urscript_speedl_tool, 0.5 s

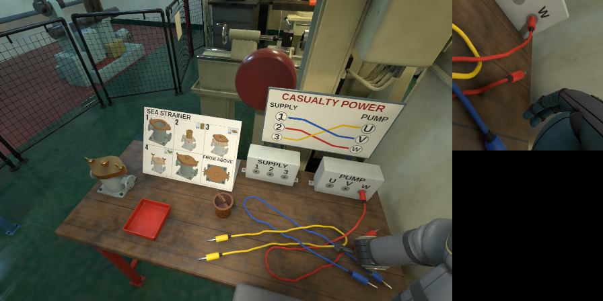R 454 692 219, 23 94 -24, 75 -1 66, 56, tips 13 5 105, 18 74 105, 3 74 105. Base. Camera 753, 0 70 72, 100 0 0

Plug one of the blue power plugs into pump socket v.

speedl(in_tool([0.000, 0.006, 0.037, 0.00, 0.00, 0.00]), a=5)
rq_move(108)
set_thumb([0.000, 0.008, 0.000])
set_index([0.001, -0.014, 0.001])
set_middle([0.000, -0.014, 0.000])
set_base([0.000, 0.000, 0.000])
